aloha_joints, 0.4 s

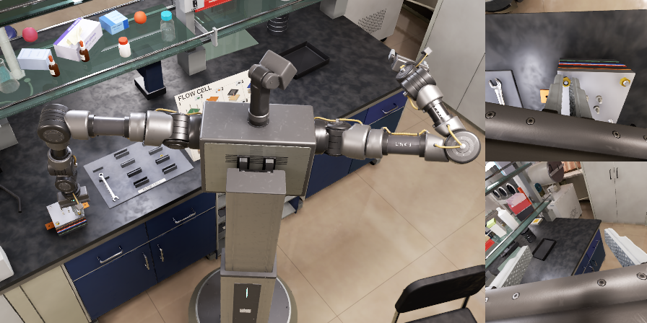R joints 61 113 -20 139 -61 -16 -28, 404 -541 643, 93 -22 -29, -28 -94 -18, 110. L joints 28 103 -112 99 -6 2 106, 56 681 93, 0 0 -100, -37 93 0, 11. Torso joints 926. Base. Camera -1045 56 1710, 65 -1 -76, 3 -100 3
[0.485, 1.800, -1.949, 1.733, -0.112, 0.040, 1.856, 0.10, 1.066, 1.976, -0.346, 2.435, -1.067, -0.282, -0.494, 1.00, 0.926, 0.000, 0.000, 0.000]

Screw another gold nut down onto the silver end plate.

[0.353, 1.784, -1.863, 1.726, -0.064, 0.046, 0.905, 0.08, 1.059, 1.976, -0.339, 2.434, -1.068, -0.282, -0.491, 1.00, 0.926, 0.000, 0.000, 0.000]
